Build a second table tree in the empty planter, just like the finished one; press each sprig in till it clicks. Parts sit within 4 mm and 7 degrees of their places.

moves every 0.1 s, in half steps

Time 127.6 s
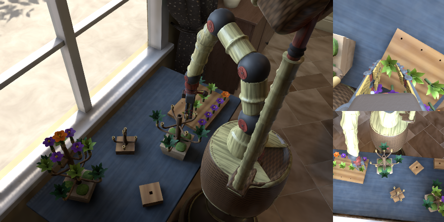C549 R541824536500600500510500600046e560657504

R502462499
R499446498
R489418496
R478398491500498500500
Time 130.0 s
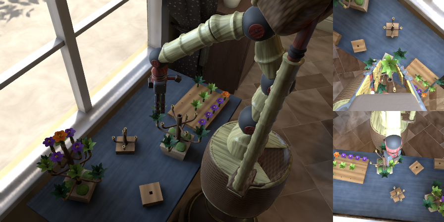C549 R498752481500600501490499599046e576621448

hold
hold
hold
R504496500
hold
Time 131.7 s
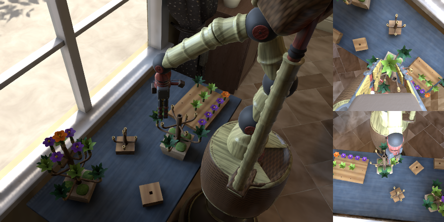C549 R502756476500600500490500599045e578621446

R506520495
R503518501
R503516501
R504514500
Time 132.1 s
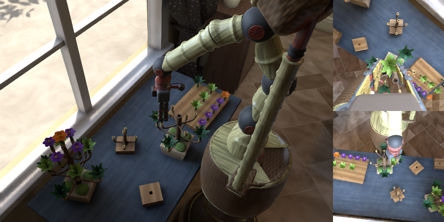C549 R502760476500600500490500599045e576622447

R504512498
hold
hold
R503496501
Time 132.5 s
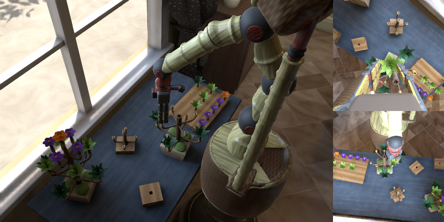C549 R502761476500600500490500599052e575622447

hold
R503498501
R497502499503500496500
R489508496503500492500
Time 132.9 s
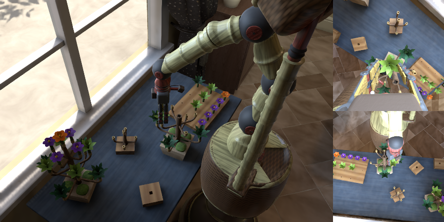C549 R502762475502600501490499599057e574622447

R479514493505500487500
R476516492506500484500
R488518493506500488500
R503518496
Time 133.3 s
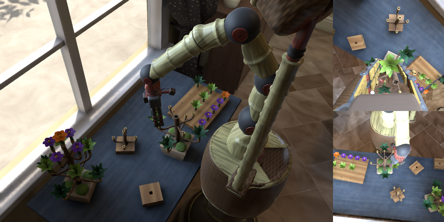C549 R497765474511599505490497599058e564625449

R513520498
R515522499
R513524500
R513526500
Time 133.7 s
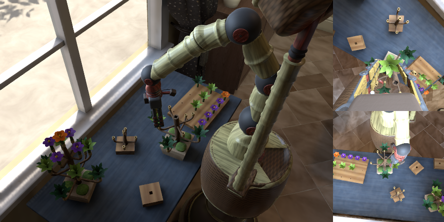C549 R497765474510599505490496599059e564625449

R516526501497500499500
hold
hold
hold
R513516500
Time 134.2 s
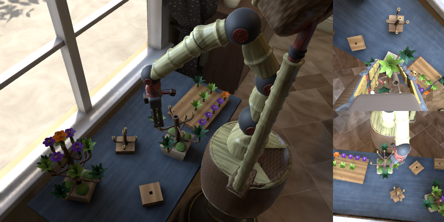C549 R497765474510599505490496599059e564625449

R512506501
R520496506495500507500
R529486510493500512500
R534484510494500514500
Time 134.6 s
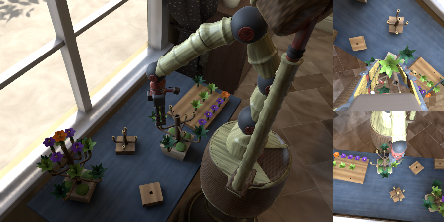C549 R500763475504600502489499599059e569624448

R529488508494502512517
R515492504
R505498502499500503500
hold
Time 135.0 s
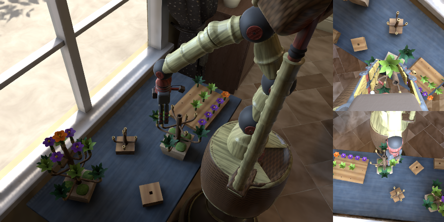C549 R503762476500600500490500599061e574622448

R504498500
hold
hold
hold
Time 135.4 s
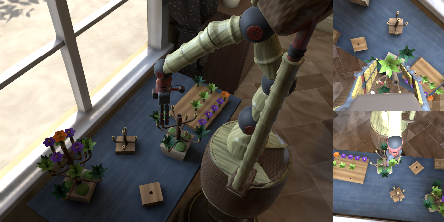C549 R503762476500600500490500599076e575622447

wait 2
R503488501
R503474501
R503456501
R504442505500500500514
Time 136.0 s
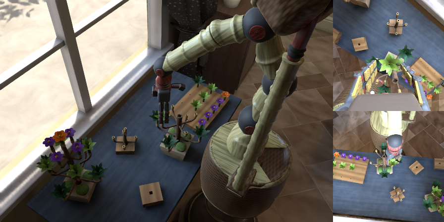C549 R503758476500600500490500599076e578621446

R514428524
R524422550500502500500
R536442580
R545472598499504498500
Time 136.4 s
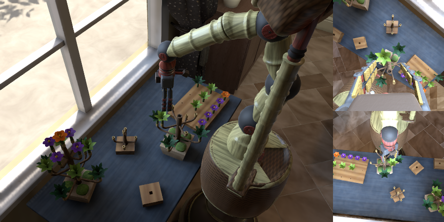C549 R507744485499600500490500600079e586619444

R549504607499506498500
R549522605
R550536603502504499500
R549542601504506498500
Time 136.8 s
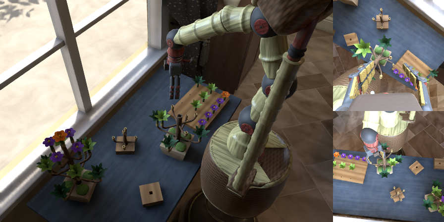C549 R516747506500600498494502600090e583620451

R550546598504506498500
R548548599502504499500
R547552597502504499500
R547556597503506501500
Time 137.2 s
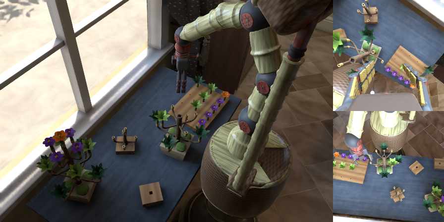C549 R525757526500600498497502600090e577624463

R546556595504506500500
R546554595504506498500
R545556594
R545558594502504499500
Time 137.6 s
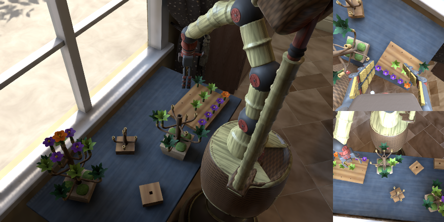C549 R534769546500600499501501600090e573630479

R545558594503506501500
R545556594
R544554592504504498500
R544554592504506498500
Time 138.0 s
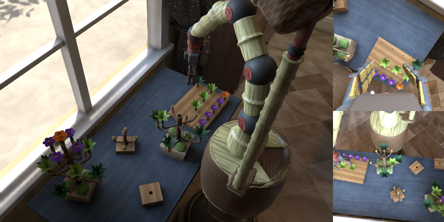C549 R543780565500600498504502600090e573639496

R544556592
R544558592503504501500
R543558590502506499500
R543560588
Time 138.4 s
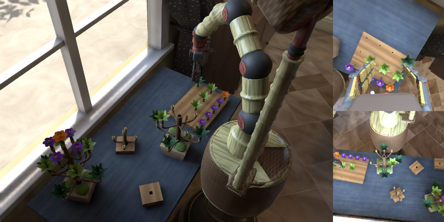C549 R552792585500600498508502600090e574651512

R539564586504504498500
R536566578504504500500
R531562565
R525554548
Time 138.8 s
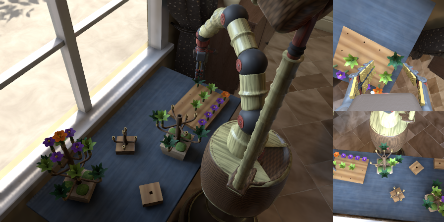C549 R559805601500600499510501599090e577665525

R517542530
R510528515
R505514506
hold
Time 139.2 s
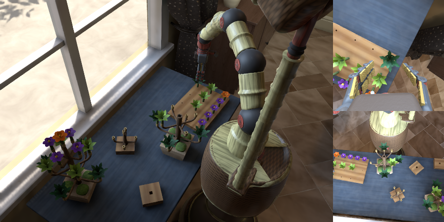C549 R561812606500600499510501599090e578672530

hold
hold
hold
R498496496
hold
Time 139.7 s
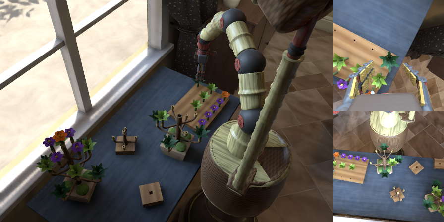C549 R561812606500600500510500599090e578672530

R498496496
hold
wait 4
R501510497
R499524498
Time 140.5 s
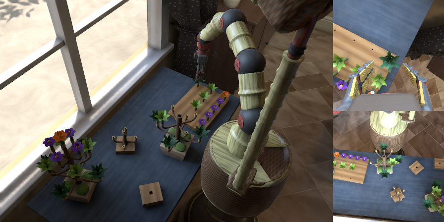C549 R561814606500600500510500599090e577672530

R501542497
R500548500500502500500
R501542497
R501526497
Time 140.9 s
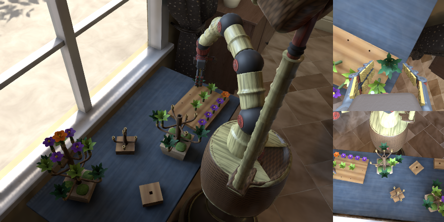C549 R561823606500600499511501599090e577679533

R501508497
hold
hold
R501496497500500500462
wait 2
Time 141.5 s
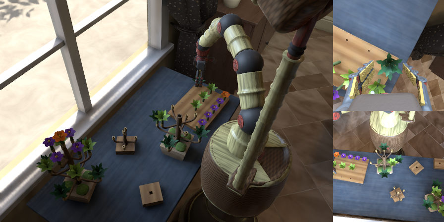C549 R561824606500600500511500599090e577680533

hold
hold
hold
hold
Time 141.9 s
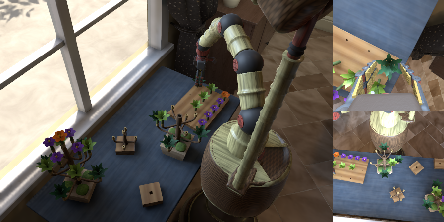C549 R561824606500600500511500599072e577680533

hold
hold
hold
hold
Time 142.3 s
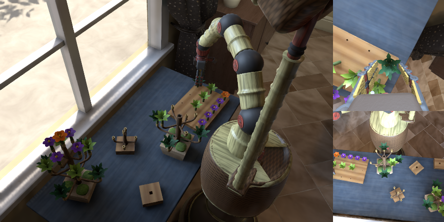C549 R561824606500600499511501599064e577680533

hold
hold
hold
hold
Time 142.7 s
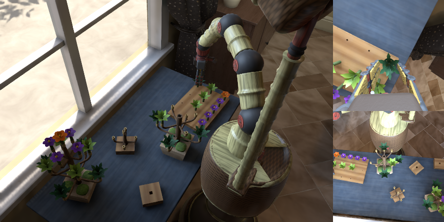C549 R561824606500600499511500599056e577680533

hold
R501492497
R501480497501500502496
R499460498
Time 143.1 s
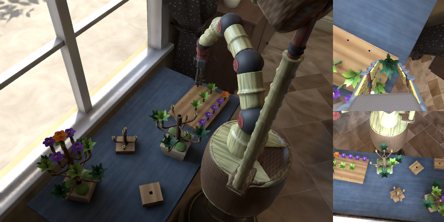C549 R561822606500600500511500599055e577679533

R499444494
R497424484500510500500
R495416467499522498500
R492422460499532498500
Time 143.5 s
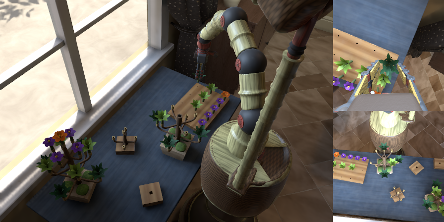C549 R560807602500600500521500598054e577668527

R490442452499536498500
R489458450498538501500
R488462448498540501500
R489464445498540501500
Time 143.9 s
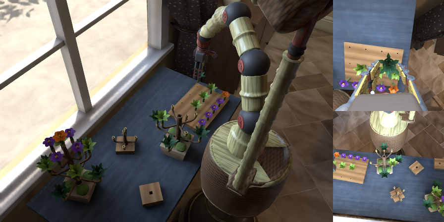C549 R558799592500600500547500588054e577658519

R488466443500540500500
R487470442500538500500
R487470440499538498500
R487472442497540499500
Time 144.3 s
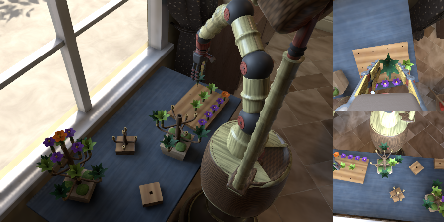C549 R555793581500600501570499572054e576650510

R487472442498540501500
R487474442498538501500
R487474440500538500500
R487476440500540500500
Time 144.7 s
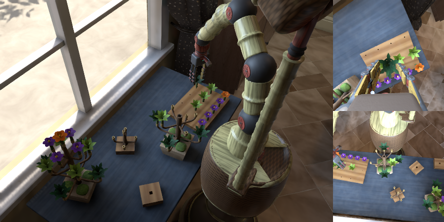C549 R552788569500600501587500550054e576644501

R486476438498540501500
R488478439498538501500
R487478440498538501500
R487478440500540500500
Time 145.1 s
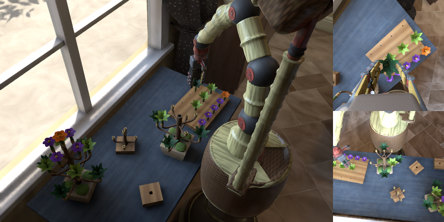C549 R549785557499600500597500523054e576638492

R487478440500540500500
R486480438500538500500
R486480438498538501500
R486480438498540501500
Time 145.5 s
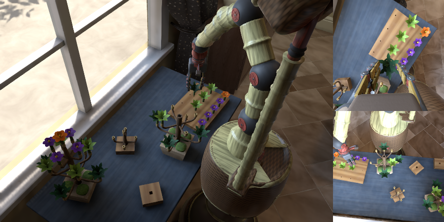C549 R546781545500600501600501496054e576633483

R486480438497540499500
R486482438499538498500
R486482438500538500500
R485484436498532501500
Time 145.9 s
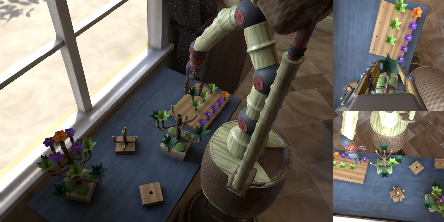C549 R543778532500600501595500468054e577629474

R483486437498526501500
R485490450498516501500
R490494465
R497496484
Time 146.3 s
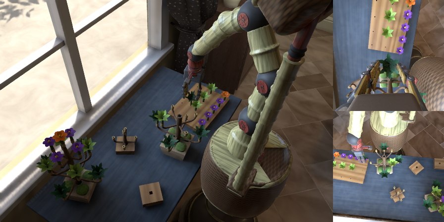C549 R540776523500600500592500460054e578627467

hold
hold
R502496499
hold
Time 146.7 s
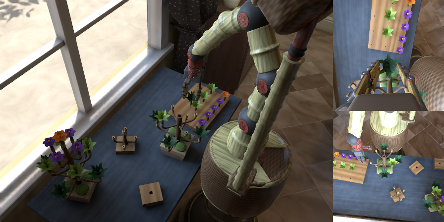C549 R540776523500600500592500460054e578627467

hold
hold
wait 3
R493500486
R486504471
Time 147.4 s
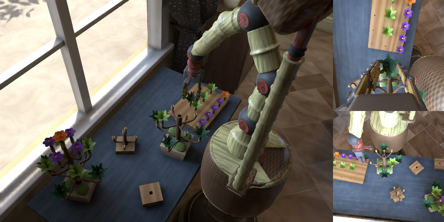C549 R539777521500600500592500460054e577627467

R478508455
R477512451
R484518461
R492522479
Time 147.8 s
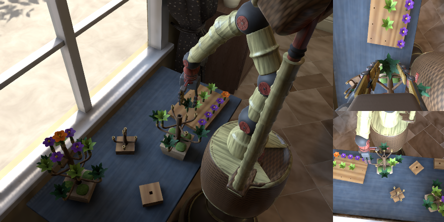C549 R535780513500600501592500460057e575627464

R499522494
R502520499
R502516499
R502514499
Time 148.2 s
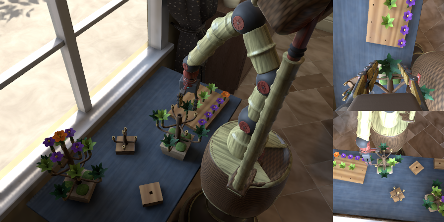C549 R535785513500600500592500460065e573629467

hold
hold
hold
R502498499
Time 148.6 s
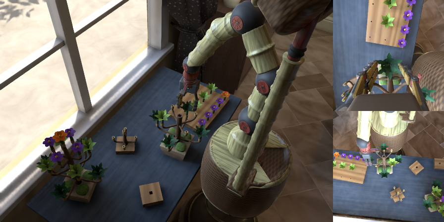C549 R535785513500600500592500460068e572630468

hold
hold
R503498501
hold
R503498501
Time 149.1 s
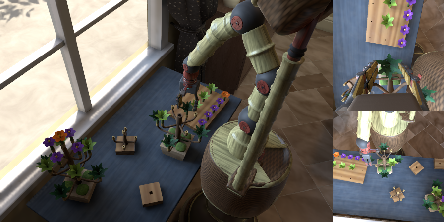C549 R535786513500600500592500460070e572630468

hold
hold
R505508506496500502500
R507518510493500503500
R506522508493500503500
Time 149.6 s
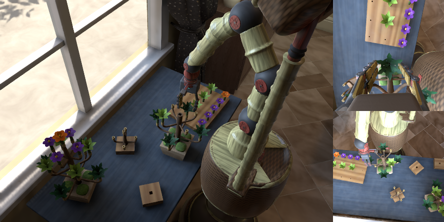C549 R535788514498600496592500460070e572631471

R505518502
R506520495
R507524492
R506526490
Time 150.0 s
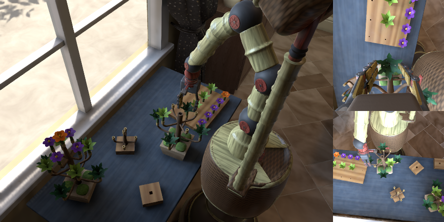C549 R535789515497600496592501460070e571632473

R506526490
R506526490
hold
hold
R505518493
